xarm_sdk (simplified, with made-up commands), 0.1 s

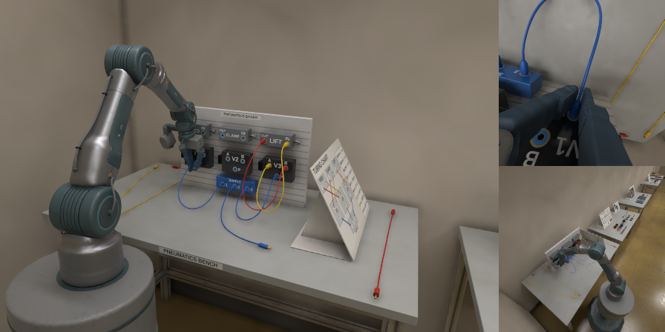R 648 127 112, 25 2 -97, -6 100 1, 8. Base. Camera -523 -722 593, 85 43 -31, 46 -89 3
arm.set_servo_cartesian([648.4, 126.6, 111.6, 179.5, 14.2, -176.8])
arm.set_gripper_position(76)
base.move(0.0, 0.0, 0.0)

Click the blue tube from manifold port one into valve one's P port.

arm.set_servo_cartesian([646.9, 127.1, 115.3, 179.7, 14.6, -176.6])
arm.set_gripper_position(182)
base.move(-0.2, 0.2, 0.0)
